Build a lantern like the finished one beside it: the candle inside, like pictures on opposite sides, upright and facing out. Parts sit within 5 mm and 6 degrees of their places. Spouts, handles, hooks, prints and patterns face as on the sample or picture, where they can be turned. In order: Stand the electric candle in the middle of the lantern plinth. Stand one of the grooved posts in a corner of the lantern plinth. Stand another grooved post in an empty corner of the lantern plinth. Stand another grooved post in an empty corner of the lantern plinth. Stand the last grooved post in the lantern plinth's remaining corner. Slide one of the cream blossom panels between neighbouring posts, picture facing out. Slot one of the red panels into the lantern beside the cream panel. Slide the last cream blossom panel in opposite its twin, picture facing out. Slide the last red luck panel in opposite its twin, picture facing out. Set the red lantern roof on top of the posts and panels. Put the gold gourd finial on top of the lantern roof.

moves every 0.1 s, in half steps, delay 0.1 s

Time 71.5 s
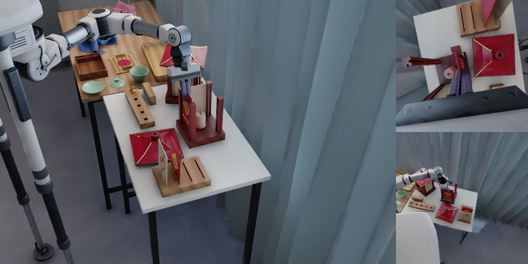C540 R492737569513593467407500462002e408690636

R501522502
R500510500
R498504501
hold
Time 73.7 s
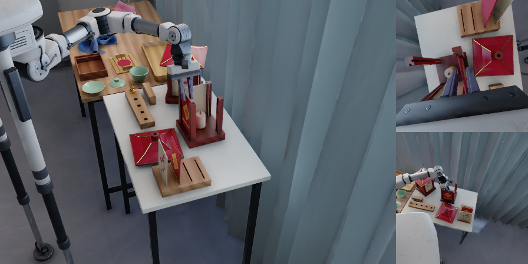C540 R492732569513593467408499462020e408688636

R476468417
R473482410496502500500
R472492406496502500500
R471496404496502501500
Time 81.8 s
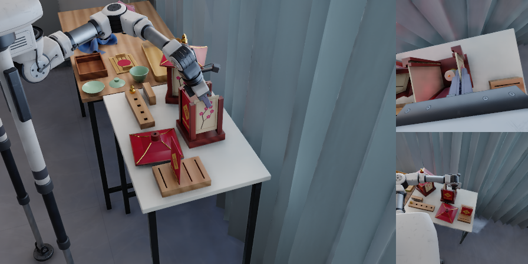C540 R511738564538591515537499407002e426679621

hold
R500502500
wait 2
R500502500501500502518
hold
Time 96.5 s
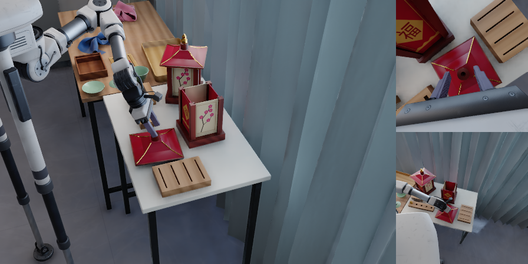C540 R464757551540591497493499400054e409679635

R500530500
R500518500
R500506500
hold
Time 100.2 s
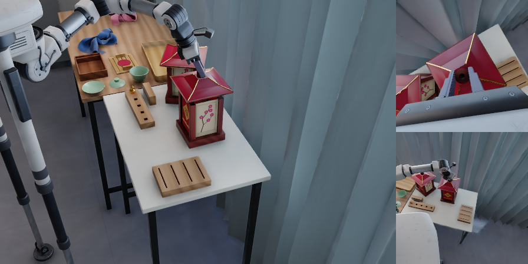C540 R506711576540591503507500400029e412666630

hold
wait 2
R500500500
R502506499498500501500
R502510499
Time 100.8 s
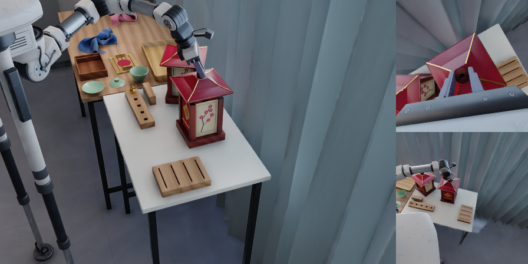C540 R506711576540592502507500400029e411667630

R500510500
R499510498
R499508498
R500508500
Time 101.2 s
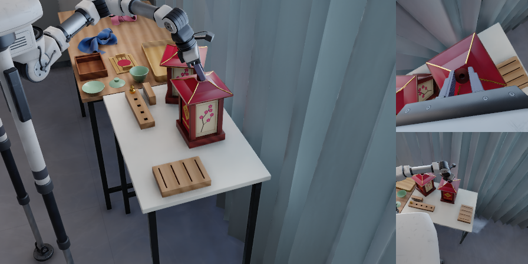C540 R506714576540592502507499400029e412668630

R500506500
R500504500
R498504501
R498504501
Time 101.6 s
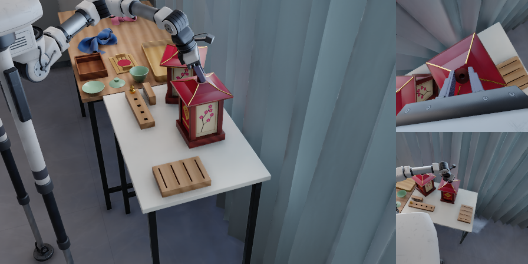C540 R506716576540592502507499400029e412669631

R500504500
R500504500
R500508500
R500508500
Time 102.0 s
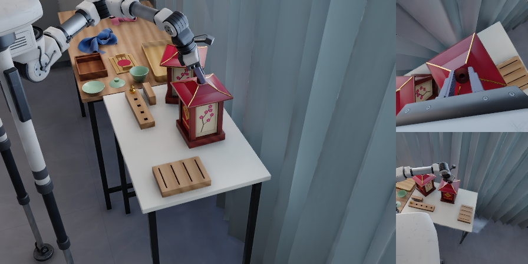C540 R506717576540592502507499400029e412669631

R500508500
R500506500
R498504501
R498506501
R500498500
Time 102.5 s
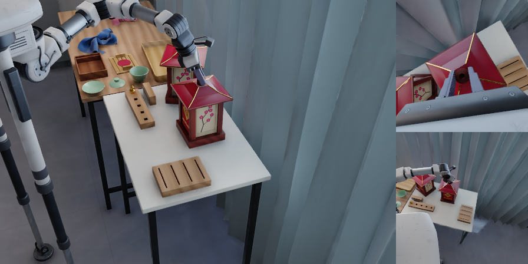C540 R506718576540592502507499400029e412670631

hold
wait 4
R500502500
R500504500499500498524
hold
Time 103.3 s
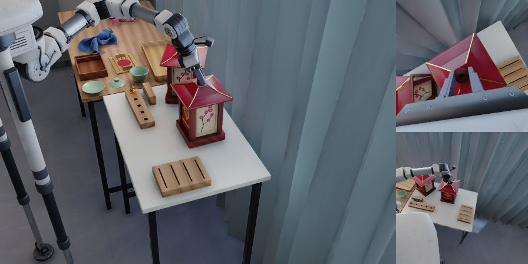C540 R506718576540592502507499400029e412670631

R500504500498500501500
hold
hold
hold
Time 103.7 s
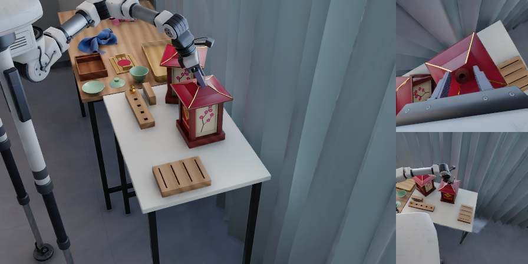C540 R506719576540592502507499400053e412670631

hold
R500494500
R500486500
R500474500
R496460501500500500482
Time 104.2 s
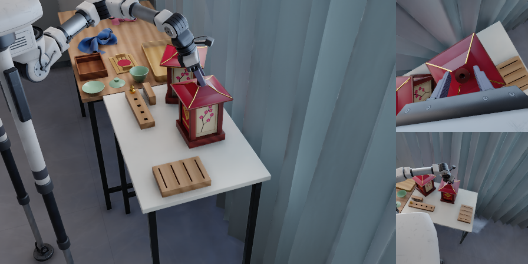C540 R506718576540592501507498400053e412670631

R487444510500496500500
R472436522500492500500
R446462543500484500500
R426494563500478500500
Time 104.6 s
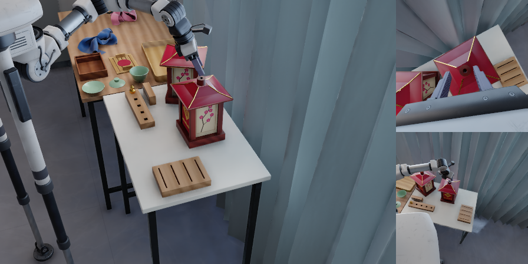C540 R503706578540591503510498400045e408664631

R420522570500476500500
R421538567501476502500
R422548565501476502500
R424554564500476500500
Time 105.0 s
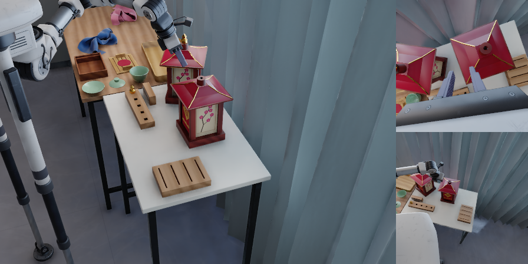C540 R486709592539591510527498404035e391664640

R426558563500476500500
R428558562501478502500e421530522
R427558561501478502500
R427560561500478500500
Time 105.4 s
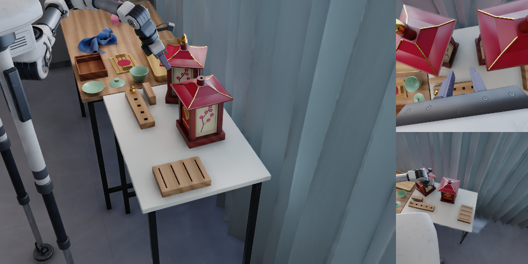C540 R470721606537591516543498410035e372669646

R427562561500478500500
R429560560501478502500
R429560560501478502500
R429562560500478500500
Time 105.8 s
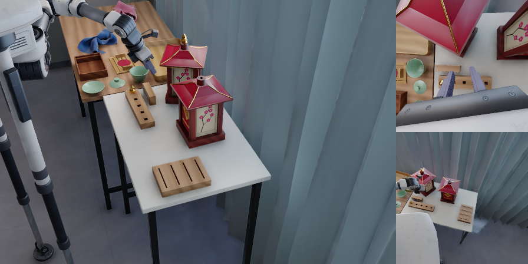C540 R454735619534591522558498418035e354675647

R428564558500478500500
R431564555501480502500
R443558546503484501500
R459548533502488499500
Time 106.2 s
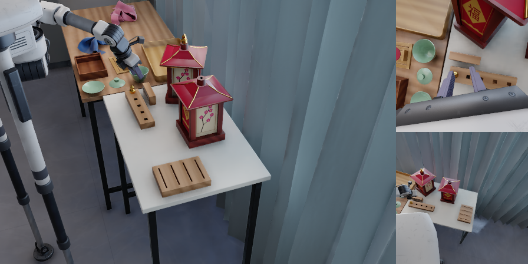C540 R438748631530591527570499429035e336682645

R479538517
R492528507
R500516500
hold
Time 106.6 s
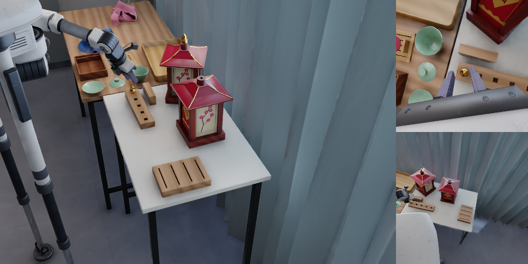C540 R433757636529591530574499433035e330687643

hold
R500500500
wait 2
R500516500499498503500
R500532500
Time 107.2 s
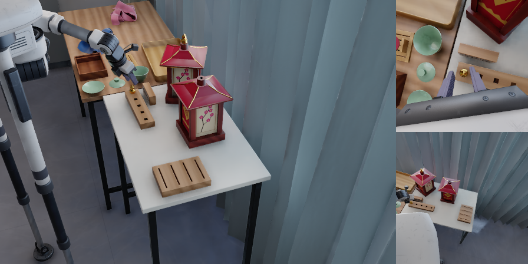C540 R433758636528591530574499433035e331688643

R502538499
R500532500500498500500
R500520500
hold
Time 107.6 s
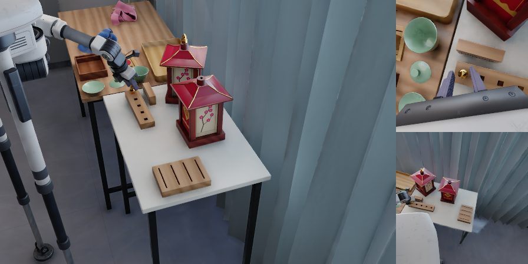C540 R433766636527592529575499434035e332692644

hold
R500498500500500500465
hold
R500500500
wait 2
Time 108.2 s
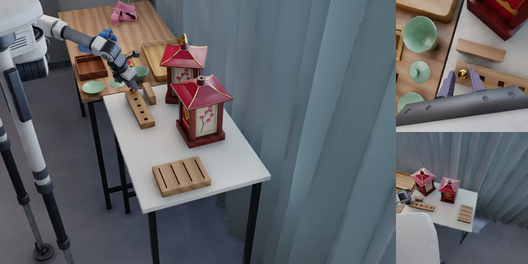C540 R433766636527592529575499434025e333692644

hold
hold
R500494500
R500486500
R500472500
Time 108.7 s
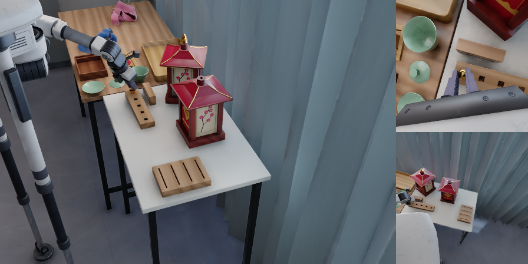C540 R433765636527592529575499434016e332692644

R503460497
R518448485500504500500
R536440471500506500500
R551436459500508500500
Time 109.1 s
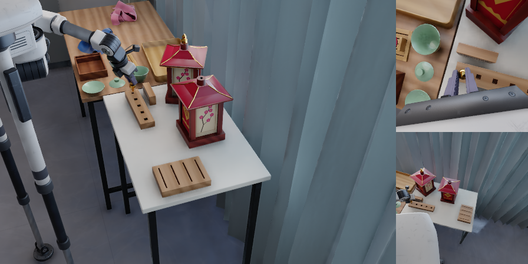C540 R434757634527592529574499433016e334688644

R559434453500508500500
R562434450500508500500
R563436447500510500500
R563436447500510500500
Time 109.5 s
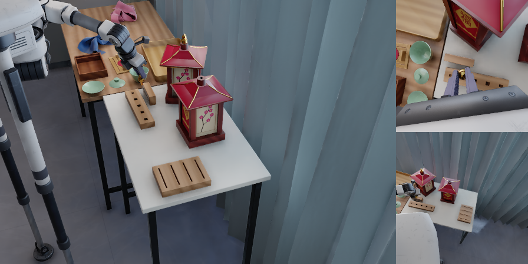C540 R446743625529592528570500429016e348681647

R563436447500508500500
R563438447500510500500
R563438447499510498500
R565438447499510498500
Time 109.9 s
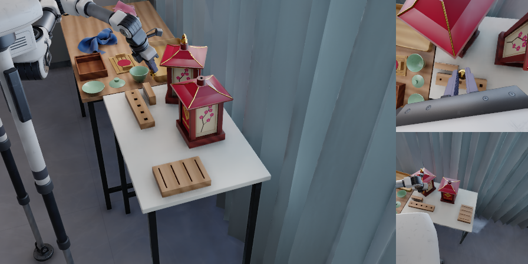C540 R460729613530592526565500424016e367673647

R565438447500508500500
R565438447500508500500
R563440447500510500500
R565440447499510498500
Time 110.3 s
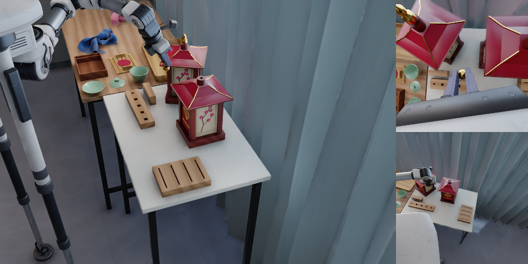C540 R475715602532592523560500420016e384666643

R565442447499510498500
R566444444502510499500
R568446443502510499500
R570450443499510498500
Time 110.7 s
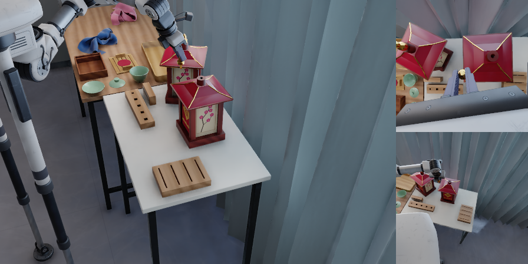C540 R489703590533592521554500416016e400659634

R568458443499510498500e570500453
R555484455499508498500e563524465
R539510468500506500500e545528478
R520522486
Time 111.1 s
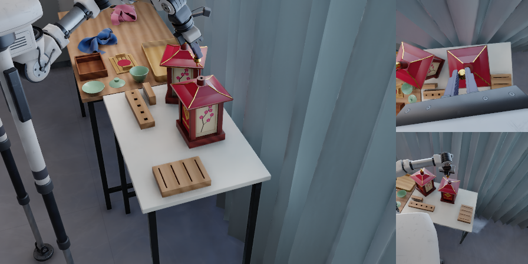C540 R503695579535592519547500412016e415659625

R507524495
R500516500
hold
hold
